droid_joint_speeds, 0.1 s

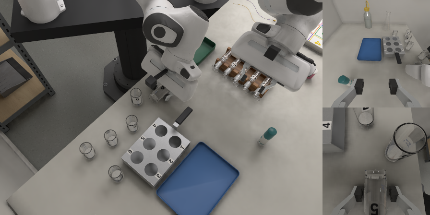R joints 40 46 7 90 -45 60 -53, 585 63 820, 33 -44 -84, -80 -60 0, 46. L joints -3 15 2 122 96 43 51, 699 293 991, 57 -67 -47, -76 -65 0, 45. Camera 1028 -18 1589, -44 9 -89, 17 99 1

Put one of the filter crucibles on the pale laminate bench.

[0.36, 0.23, -0.19, -0.30, -0.27, 0.53, 0.21, 0.43, 0.00, 0.01, 0.00, 0.00, 0.00, 0.00, 0.00, 0.44]
